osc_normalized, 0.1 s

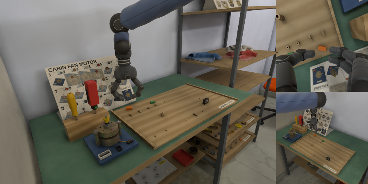R 887 -116 80, -2 0 -100, 44 90 -1, 36, tips 0 -30 159, 15 29 160, -15 28 160. Base. Camera 193 267 445, 78 -50 -39, -56 -82 -7

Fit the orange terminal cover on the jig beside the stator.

[0.004, -0.004, -0.023, -0.004, 0.001, -0.018, 0.53, 0.000, 0.000, 0.000, 0.000, 0.000, 0.000, 0.000, 0.000, 0.000, 0.000, 0.000, 0.000]
